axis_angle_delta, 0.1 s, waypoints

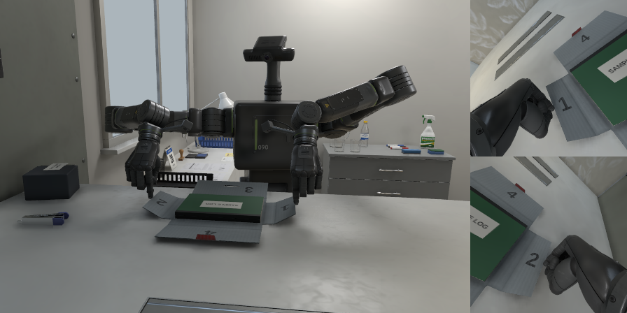R 415 -380 40, -4 3 -100, 98 -18 -4, 0, tips 21 44 80, 16 52 126, 6 43 74, -10 40 66, -22 38 60. L 481 1 41, -5 -1 -100, -99 16 4, 0, tips 21 -44 80, 17 -48 125, 6 -43 74, -10 -40 67, -22 -38 60. Camera 1375 -188 346, -98 3 -21, 3 100 0

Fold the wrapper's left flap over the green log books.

right position: 0.5 2.9 1.9; rotation: 0.73 0.07 0.68 0.8; thumb: 0.1 0.0 0.1; index: 0.0 -0.2 -0.1; middle: 0.1 0.0 0.0; ring: 0.0 0.0 0.0; little: 0.0 0.0 0.1
left position: -0.5 -2.8 1.9; rotation: -0.75 0.14 -0.65 0.8; thumb: 0.1 0.0 0.0; index: -0.1 -0.4 0.2; middle: 0.0 0.0 0.0; ring: 0.0 0.0 0.0; little: -0.1 0.0 0.1
